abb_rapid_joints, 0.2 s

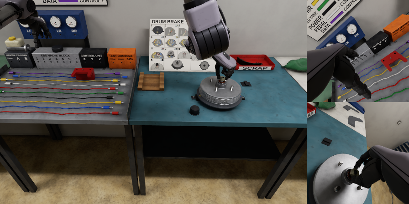R joints -21 23 91 -12 -83 117, 236 -521 126, 2 0 -100, -30 -95 -1, 9, tips 15 28 124, 22 61 125, 5 45 63, -12 42 56, -28 41 50. L joints -28 20 129 9 -62 14, 335 328 261, 0 0 -100, -100 0 0, 96, tips 15 12 123, 26 -105 124, 5 -106 125, -16 -106 122, -40 -102 103. Torso joints 746. Base. Camera -586 -227 635, 78 3 -63, 3 -100 -1
T_ROB_R: MoveAbsJ [-20.7,22.7,90.5,-12.5,-83.0,116.6], vmax, fine, tool0;
T_ROB_R: g_MoveTo 9.4;
T_ROB_R: Set_thumb [15.0,28.4,124.1];
T_ROB_R: Set_index [21.7,60.9,125.4];
T_ROB_R: Set_middle [5.0,44.7,63.2];
T_ROB_R: Set_ring [-11.7,42.4,56.2];
T_ROB_R: Set_little [-27.8,40.6,50.4];
T_ROB_L: MoveAbsJ [-28.2,19.6,128.6,9.0,-62.5,13.7], vmax, fine, tool0;
T_ROB_L: g_MoveTo 96.0;
T_ROB_L: Set_thumb [15.0,12.0,123.1];
T_ROB_L: Set_index [25.9,-105.4,124.4];
T_ROB_L: Set_middle [5.0,-106.2,125.3];
T_ROB_L: Set_ring [-16.1,-106.3,121.7];
T_ROB_L: Set_little [-39.7,-102.0,103.2];
Set_torso [746.3];
Set_base [0.0,0.0,0.0];

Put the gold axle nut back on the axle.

T_ROB_R: MoveAbsJ [-11.2,22.6,83.7,-2.9,-99.3,135.9], vmax, fine, tool0;
T_ROB_R: g_MoveTo 0.0;
T_ROB_R: Set_thumb [19.1,47.1,118.3];
T_ROB_R: Set_index [20.2,44.1,119.2];
T_ROB_R: Set_middle [5.0,44.3,63.2];
T_ROB_R: Set_ring [-11.5,41.6,56.6];
T_ROB_R: Set_little [-27.6,40.6,50.4];
T_ROB_L: MoveAbsJ [-28.2,19.7,128.7,9.2,-62.5,13.8], vmax, fine, tool0;
Set_base [0.1,0.1,0.0];
